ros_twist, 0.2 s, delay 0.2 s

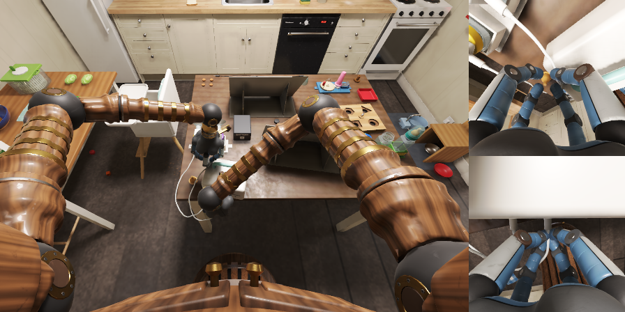R 422 65 37, 28 -5 -96, -81 -56 -20, 0, tips 0 -5 178, 11 4 180, 1 12 181, -10 3 181. L 607 131 133, -3 16 -99, -7 -99 -16, 25, tips 0 22 178, 23 0 179, 0 -23 179, -23 0 179. Base. Head 0 57. Camera 104 2 939, 54 0 -84, 0 -100 0

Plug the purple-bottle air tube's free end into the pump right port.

right_twist: {linear: {x: -0.017, y: 0.004, z: -0.005}, angular: {x: 0.00, y: 0.00, z: 0.00}}
right_gripper: {position: 0.000}
right_thumb: {thumb_x: 0.000, thumb_y: 0.000, thumb_z: 0.000}
right_index: {index_x: 0.000, index_y: 0.000, index_z: 0.000}
right_middle: {middle_x: 0.000, middle_y: 0.000, middle_z: 0.000}
right_ring: {ring_x: 0.000, ring_y: 0.000, ring_z: 0.000}
left_twist: {linear: {x: 0.000, y: 0.000, z: 0.000}, angular: {x: 0.00, y: 0.00, z: 0.00}}
left_gripper: {position: 0.036}
left_thumb: {thumb_x: 0.000, thumb_y: -0.001, thumb_z: -0.005}
left_index: {index_x: 0.000, index_y: 0.000, index_z: 0.000}
left_middle: {middle_x: 0.000, middle_y: 0.000, middle_z: 0.000}
left_ring: {ring_x: 0.000, ring_y: 0.000, ring_z: 0.000}
cmd_vel: {linear: {x: 0.000, y: 0.000}, angular: {z: 0.00}}
head: {pan: 0.00, tilt: 0.00}
